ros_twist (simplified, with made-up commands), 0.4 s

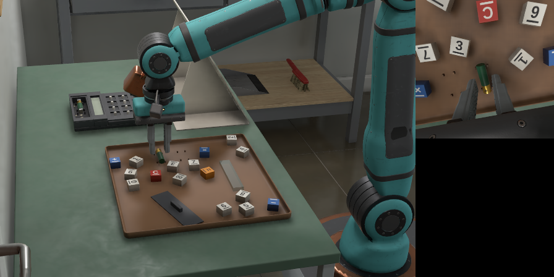R 625 -25 34, 0 0 -100, 100 2 0, 23. Base. Camera 821 1364 791, -19 -86 -46, -98 21 2

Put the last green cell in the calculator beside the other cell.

twist: {linear: {x: -0.001, y: 0.000, z: -0.019}, angular: {x: 0.00, y: 0.00, z: 0.00}}
gripper: {position: 0.023}
cmd_vel: {linear: {x: 0.000, y: 0.000}, angular: {z: 0.000}}
